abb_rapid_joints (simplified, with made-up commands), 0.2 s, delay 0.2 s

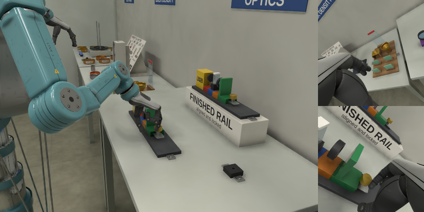R joints -8 38 -11 120 -1 -82 69, 367 -375 58, 0 0 -100, 74 -67 0, 22, tips 14 22 124, 14 73 125, 6 45 63. L joints 28 9 1 128 10 -114 6, 453 251 261, 0 0 -100, -100 0 0, 96, tips 15 12 123, 21 -106 124, 4 -106 125. Torso joints 388. Base. Camera -260 -945 466, 71 60 -36, 65 -76 1
T_ROB_R: MoveAbsJ [-8.5,38.1,-10.6,120.2,-0.9,-82.1,68.8], v10, fine, tool0;
T_ROB_R: g_MoveTo 21.8;
T_ROB_R: Set_thumb [14.5,22.0,124.2];
T_ROB_R: Set_index [14.0,72.9,124.8];
T_ROB_R: Set_middle [6.4,44.9,62.7];
T_ROB_L: MoveAbsJ [27.6,8.9,0.5,128.2,9.7,-114.3,5.6], v10, fine, tool0;
T_ROB_L: g_MoveTo 96.0;
T_ROB_L: Set_thumb [15.2,12.0,123.1];
T_ROB_L: Set_index [21.2,-105.6,124.2];
T_ROB_L: Set_middle [4.1,-106.2,125.3];
Set_torso [387.6];
Set_base [0.0,0.0,0.0];

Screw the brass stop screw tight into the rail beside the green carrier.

T_ROB_R: MoveAbsJ [-4.8,35.9,-14.5,119.7,-2.9,-84.7,69.2], v80, fine, tool0;
T_ROB_R: g_MoveTo 20.7;
T_ROB_R: Set_thumb [14.5,21.0,124.2];
T_ROB_R: Set_index [15.2,70.0,124.8];
T_ROB_R: Set_middle [6.4,44.4,65.7];
T_ROB_L: MoveAbsJ [27.7,8.9,0.5,128.3,9.7,-114.5,5.6], v10, fine, tool0;
Set_base [0.1,0.1,0.0];
